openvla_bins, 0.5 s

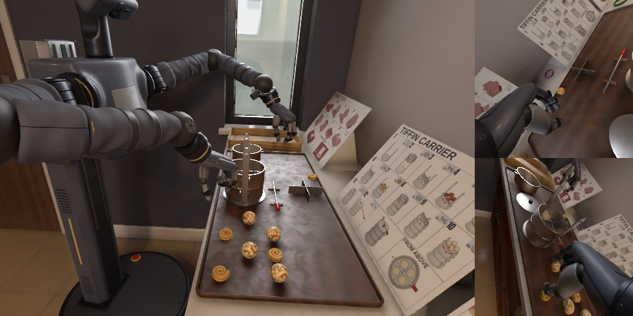R -50 91 678, 3 94 35, 74 -26 62, 30, tips 15 16 124, 15 77 126, 6 44 74, -10 40 66, -22 39 59. L 175 -73 997, -3 92 39, -85 -23 48, 15, tips 15 -32 125, 24 -62 126, 6 -62 125, -10 -40 66, -21 -39 60. Base. Camera 454, 3 -92 -39

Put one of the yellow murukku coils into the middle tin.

141 174 105 131 127 131 78 128 128 128 128 128 128 128 128 128 128 128 128 128 128 128 128 128 128 128 128 128 41 128 128 128 128 128 128 128 128 128 128 128 128 128 128 128 128 128 128
